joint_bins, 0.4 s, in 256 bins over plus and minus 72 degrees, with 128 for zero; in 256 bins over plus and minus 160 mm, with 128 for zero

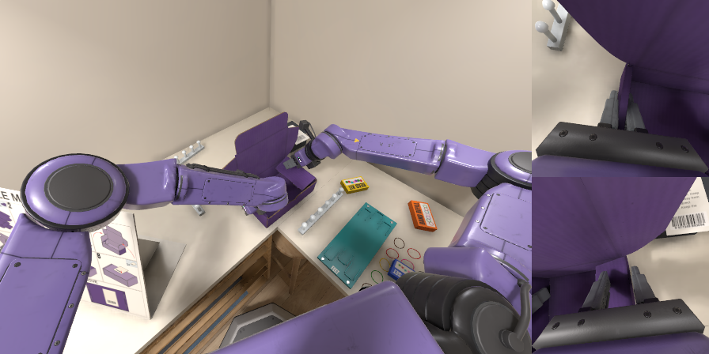R joints 111 70 59 112 67 50 11, 566 -270 83, 53 26 -81, 39 -92 -3, 39. L joints 111 -12 57 89 61 84 100, 480 -75 27, 49 22 -85, 39 -92 -1, 13. Torso joints 681. Base. Head -18 50. Camera 120 -23 592, 61 -20 -77, -31 -95 0

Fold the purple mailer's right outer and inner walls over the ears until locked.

126 127 126 129 121 126 133 107 128 128 128 128 128 128 128 19 128 128 128 128 128 128
